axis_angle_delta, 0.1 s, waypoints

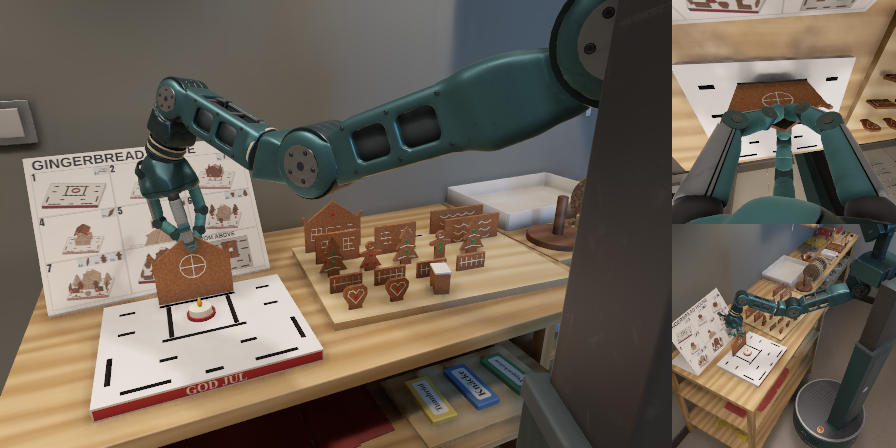R 417 504 139, 2 -17 -99, -15 -97 16, 2, tips 0 -7 152, 6 3 152, -12 7 153. Base. Camera -325 243 448, 93 0 -36, -1 -100 -2

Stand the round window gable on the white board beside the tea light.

position: 0.0 -0.1 -0.8; rotation: -0.60 0.62 0.51 0.5; gripper: 0.0; thumb: 0.0 0.8 -0.4; index: -1.4 -0.8 -0.9; middle: 1.5 -0.9 -0.9
base: 0.1 0.0 0.0
